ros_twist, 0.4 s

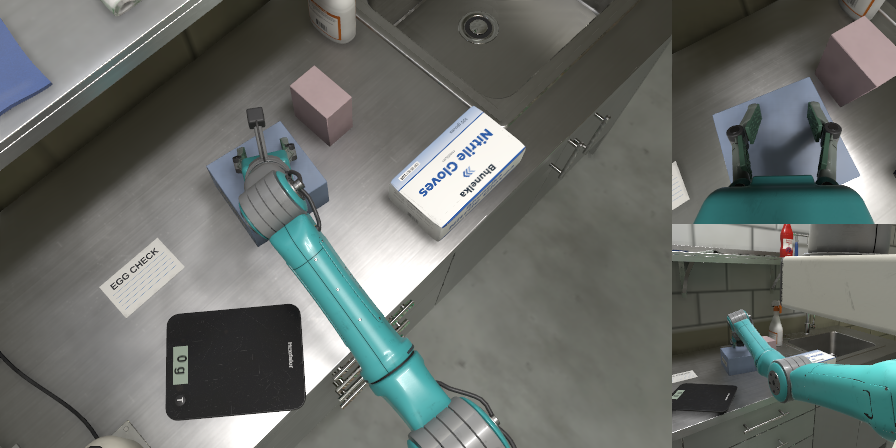R 1253 -184 1006, 64 -37 -68, -51 -86 0, 61. Camera 766 69 1985, 29 -23 -93, -70 -72 -4

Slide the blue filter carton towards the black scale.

twist: {linear: {x: -0.087, y: -0.001, z: 0.000}, angular: {x: -0.01, y: -0.01, z: 0.22}}
gripper: {position: 0.059}
